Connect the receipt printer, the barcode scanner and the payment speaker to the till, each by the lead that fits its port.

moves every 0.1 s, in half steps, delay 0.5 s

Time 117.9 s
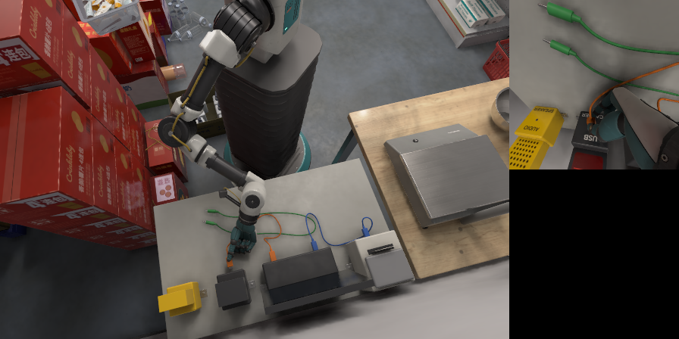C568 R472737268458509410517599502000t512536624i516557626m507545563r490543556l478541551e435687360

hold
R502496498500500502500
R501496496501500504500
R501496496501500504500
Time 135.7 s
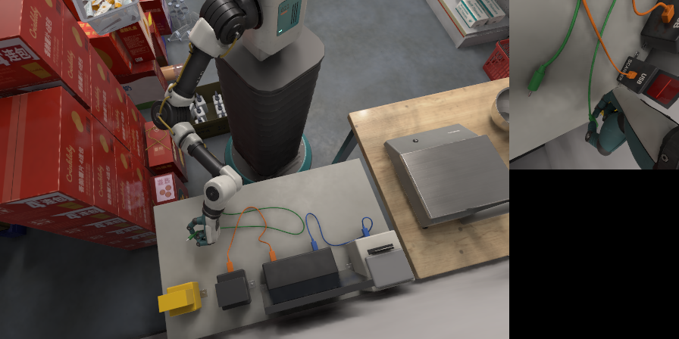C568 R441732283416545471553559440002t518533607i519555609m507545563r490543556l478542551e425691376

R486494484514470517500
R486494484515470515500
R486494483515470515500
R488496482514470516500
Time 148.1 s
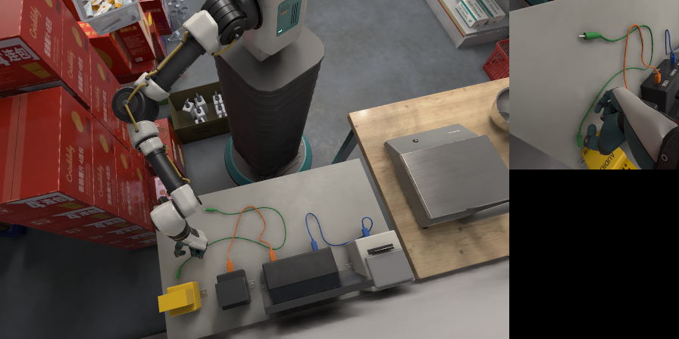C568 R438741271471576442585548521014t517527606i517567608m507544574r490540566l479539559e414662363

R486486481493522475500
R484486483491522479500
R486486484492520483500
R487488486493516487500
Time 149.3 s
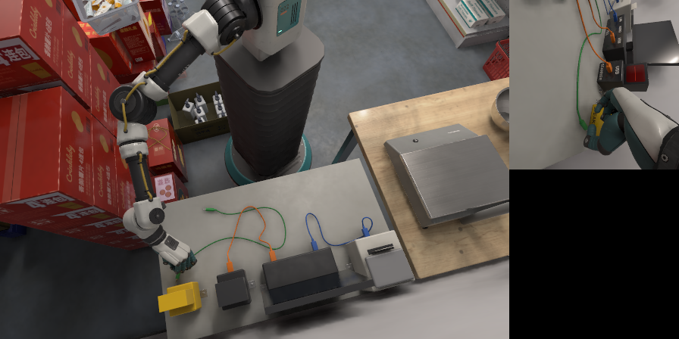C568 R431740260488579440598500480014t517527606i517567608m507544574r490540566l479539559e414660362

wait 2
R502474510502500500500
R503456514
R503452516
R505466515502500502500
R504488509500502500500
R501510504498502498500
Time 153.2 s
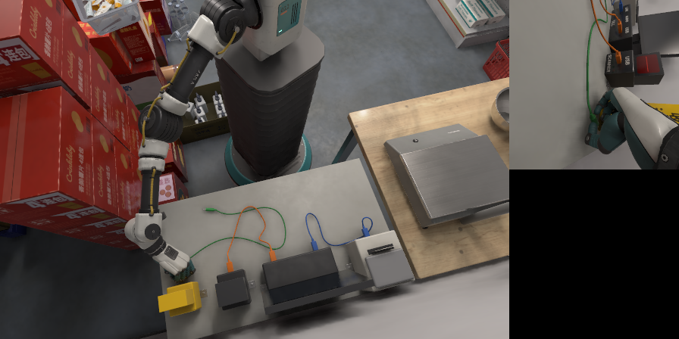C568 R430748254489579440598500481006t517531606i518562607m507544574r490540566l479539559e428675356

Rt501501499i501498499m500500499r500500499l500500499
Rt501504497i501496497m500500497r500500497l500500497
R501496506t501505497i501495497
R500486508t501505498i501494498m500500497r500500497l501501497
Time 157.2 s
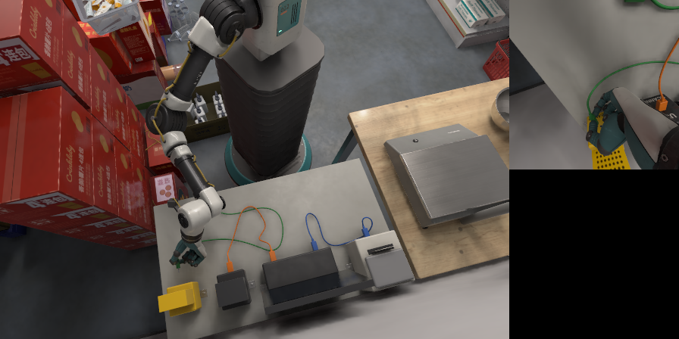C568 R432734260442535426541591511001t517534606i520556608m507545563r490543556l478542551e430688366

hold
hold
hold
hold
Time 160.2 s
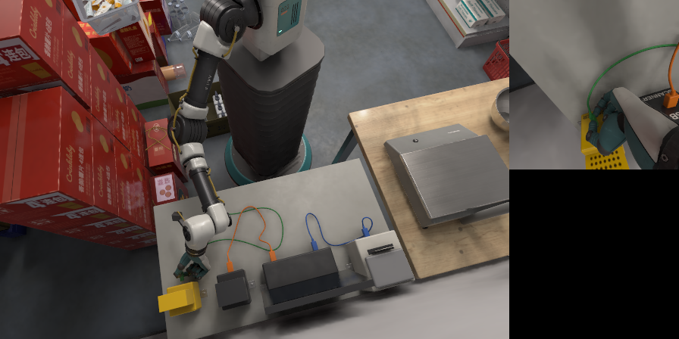C568 R434738252442534426541591510002t518534606i519557608m507545563r490543556l478542550e442692361

Rt500513494i502488493
hold
R502496498i501488492
R501500496t501513493i497489493
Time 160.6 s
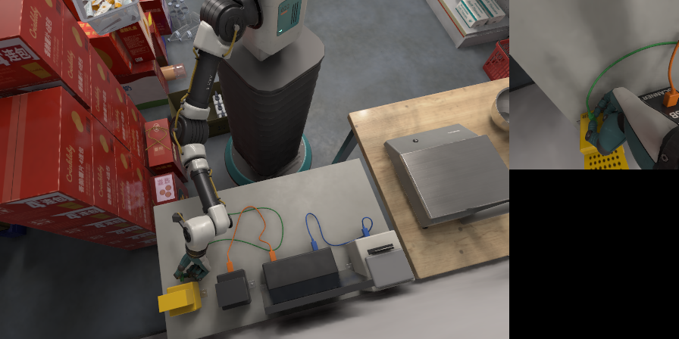C568 R435738252442534426541590510002t519534607i519557608m507545563r490543556l478542550e443692360

R503498495
hold
hold
R507496494
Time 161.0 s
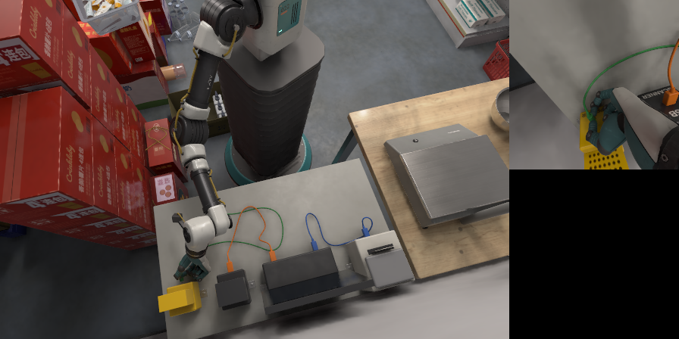C568 R435738251442534426541591509001t517534607i523555608m507545563r490543556l478542550e443692360

R511496494
hold
Rt501508496i501493497
Rt501509496
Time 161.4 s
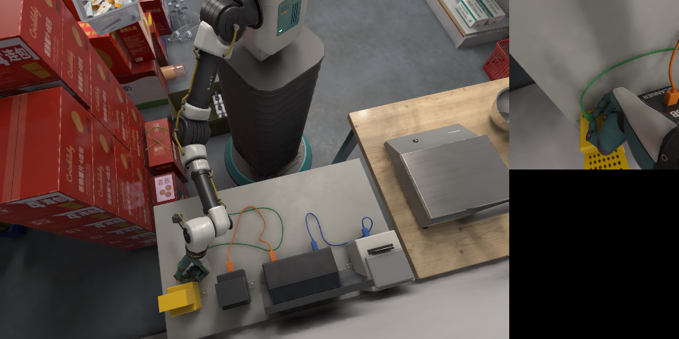C568 R435738251442534426541591510001t518534607i519555607m507545563r490543556l478542550e444692360

Rt499502502i499500502m500498512r500497510l501497509
Rt499502502i498501502
Rt500500501
Rt501506496i501494497m500501500r500500501l500501501
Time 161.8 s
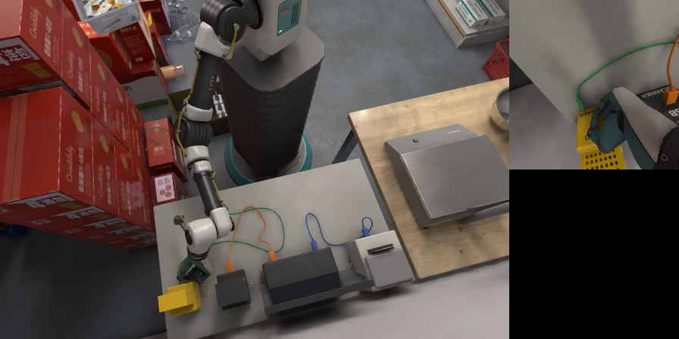C568 R436738250442534426541591510000t518540604i520551605m507545562r490543556l478542550e446693359

Rt501505497i501494497m500500497r500500497l501501497
Rt500502499i500497499r500500498l501500498
Rt501500499i500501499l501500499
Rt500494500i499508500m500500501r500500501l500500501
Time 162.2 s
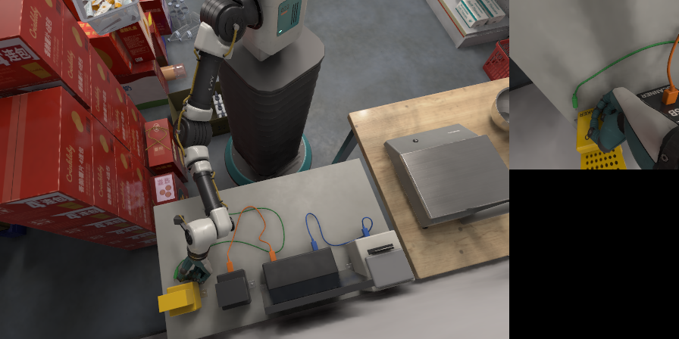C568 R436738250442534426541591510000t517540607i519552608m507543574r490540565l479539559e446693359

Rt500489501i498513500m500500502r500500502l500500502
Rt500489501i498513501r500500502
Rm499500502r500500502l500500502
Rt500498499i499502500m499501502
hold
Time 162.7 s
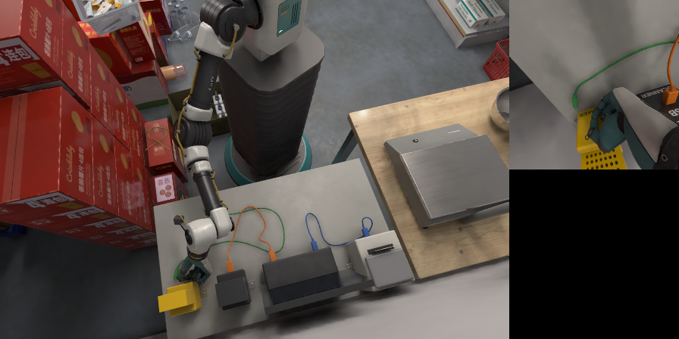C568 R436738250442534426541591510000t517539606i519552607m507543571r490540563l479539557e446693359

Rt500499500i500501500
R507492513
R516488527t500499500
R521466539
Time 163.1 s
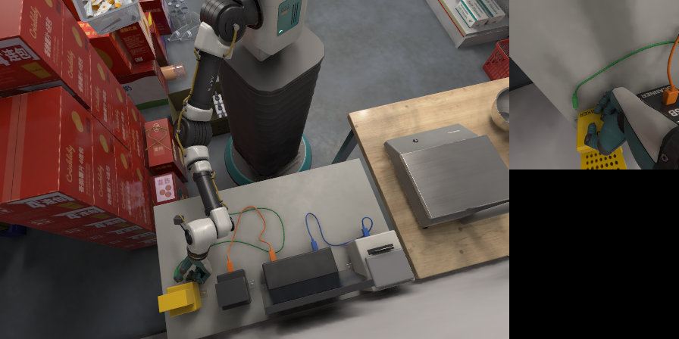C568 R436738250442534426541591510011t517528607i517566608m506543574r490540566l479539560e446693359

R520436547
R516420548503500493500
R512426545507500484500
R503444532511502477500
R498466519517502472500
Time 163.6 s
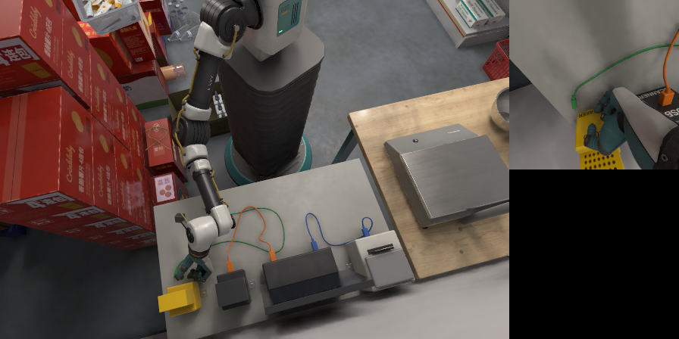C568 R438737253442534426541591510013t517527606i517567608m506544575r490540566l478539560e441693362

R493484508518502470500
R490494502518504468500
R486498501515506466500
R484498501513506465500
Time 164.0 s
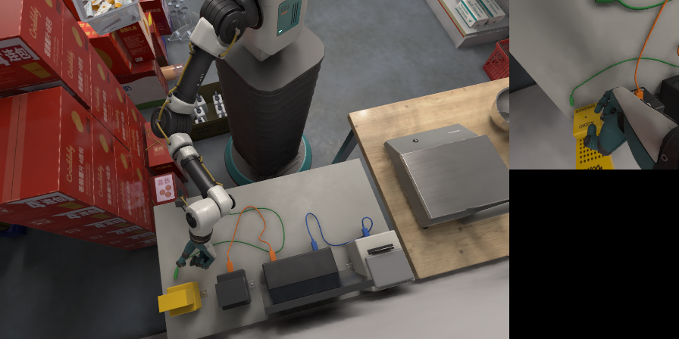C568 R441723262445540427547587512013t517527606i517567608m506544575r490540566l478539560e424679364

R484500503511506465500
R486502503509506467500
R487504505507508468500
R487504507505510468500
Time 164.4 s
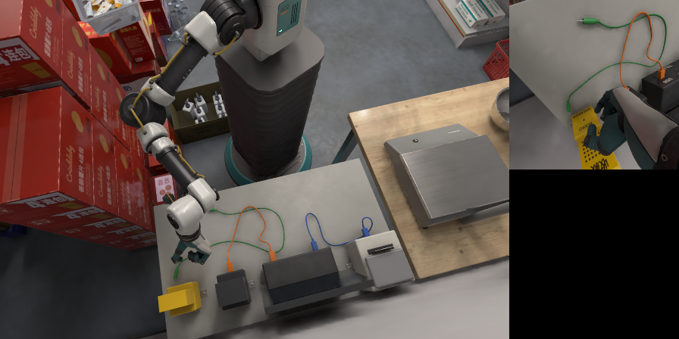C568 R440722264454560434565573520013t517527606i517567608m506544575r490540566l478539560e415660360

R488502509504510471500
R490504510502512473500
R490506510500514473500
R490506510499516476500
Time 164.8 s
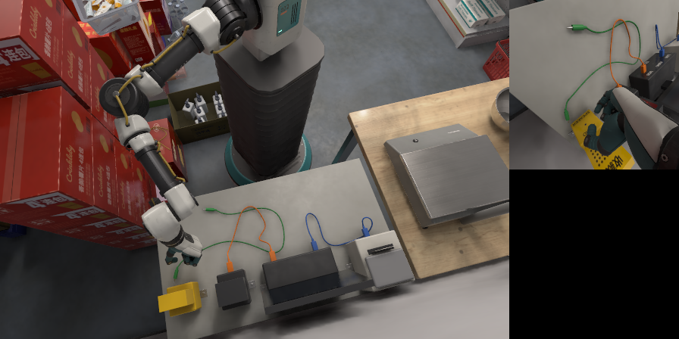C568 R437723264468574441582554522013t517527606i517567608m506544575r490540566l478539560e414645357

R490506510497516476500
R490506512495518477500
R491510514495520475500
R490510512493522475500
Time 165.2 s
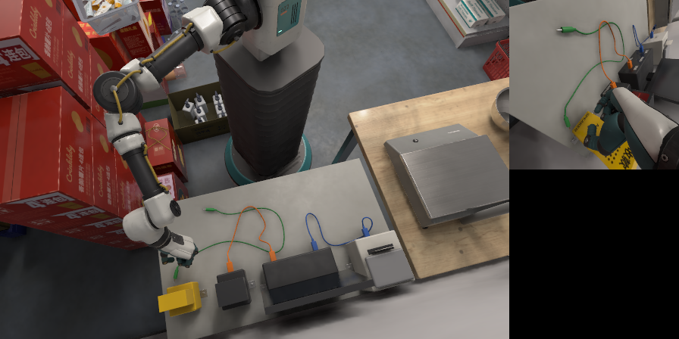C568 R434725264479580444592535515013t517527606i517567608m506544575r490540566l478539560e415638355

R488518511493520475500
R488526509491520475500
R493530506492514481500
R494526499494506491500
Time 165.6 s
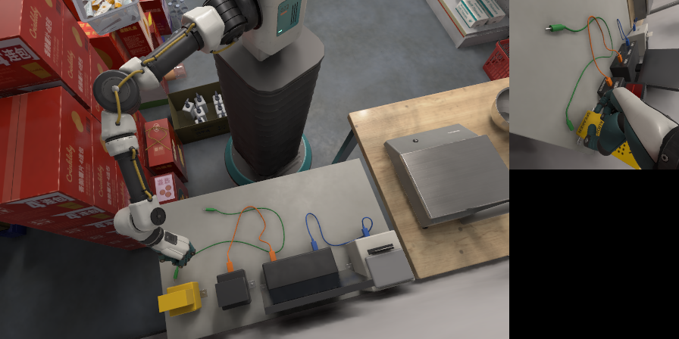C568 R432728265485582444598519503013t517527606i517567608m506544575r490540566l478539560e417635353

R499520496
R503516497
R505510497500500502500
R506506499
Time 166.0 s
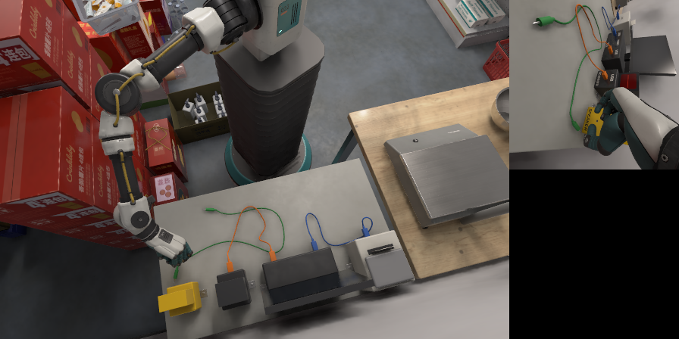C568 R429734266491580441599502488013t517527606i517567608m506544575r490540566l478539560e413646358

R504502501
hold
R501496504
hold
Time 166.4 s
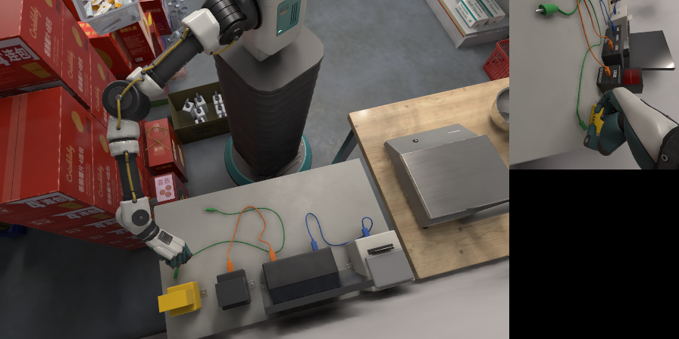C568 R429739264493580440599499487013t517527606i517567608m506544575r490540566l478539560e413656361

hold
hold
hold
R503494505
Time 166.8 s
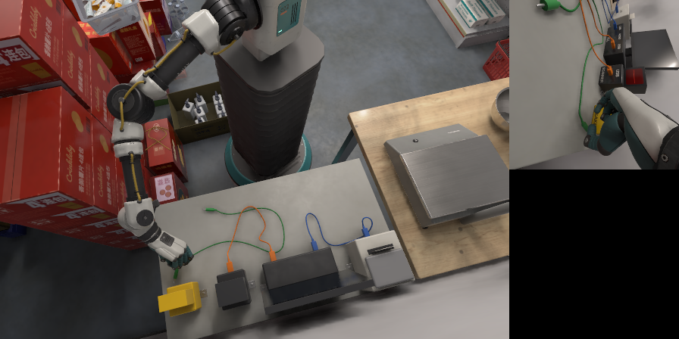C568 R429740264492580440599500487013t517527606i517567608m506544575r490540566l478539560e413657361

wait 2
R499506494
R497518486
R499528484
R499526484
R499522488
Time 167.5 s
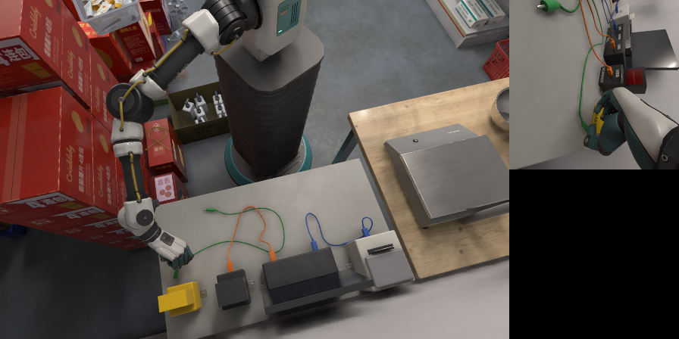C568 R429740264492580440599500487013t517527606i517567608m506544575r490540566l478539560e413657361

R502516491500500502500
R503510493
R502504498
R502500502500500500500
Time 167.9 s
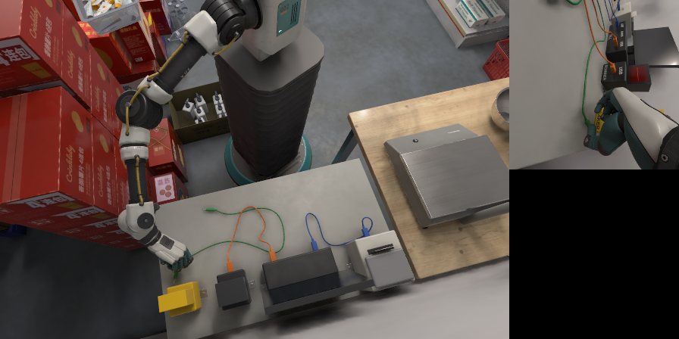C568 R428744261493580440599499487013t517527606i517567608m506544575r490540566l478539560e419669360

hold
hold
Rt500505500i500495500
hold
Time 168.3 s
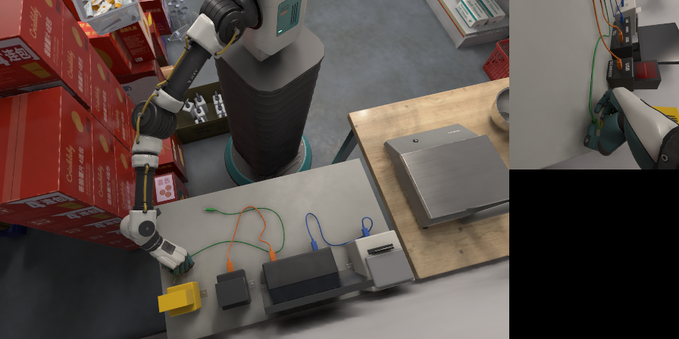C568 R428748258492580440599500487013t517527606i517567608m506544575r490540566l478539560e425673357

hold
Ri500495500
hold
Rt500502500i500496500
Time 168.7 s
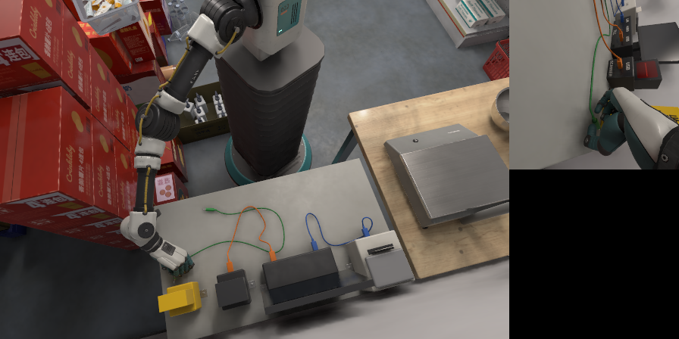C568 R428748258493580440599500487013t517527606i517567607m506544575r490540566l478539560e426673357

Rt500502500i500496500
Rt500503500i500496500
Rt500503500i500496501
Ri500496501
